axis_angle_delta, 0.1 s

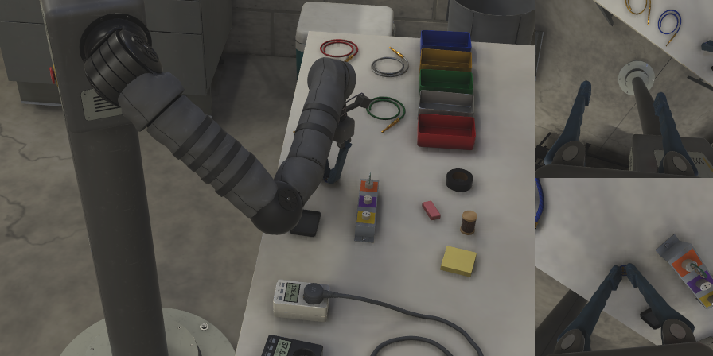R 462 -177 16, 1 0 -100, 49 -87 1, 10. L 339 213 346, 0 0 -100, -8 -100 0, 124. Camera -94 -1564 1250, 22 74 -64, 95 -30 -1

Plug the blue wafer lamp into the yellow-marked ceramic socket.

right position: -0.8 1.0 -0.6; rotation: 0.02 0.04 -1.00 12.5; gripper: 1.0
left position: 0.0 0.0 0.0
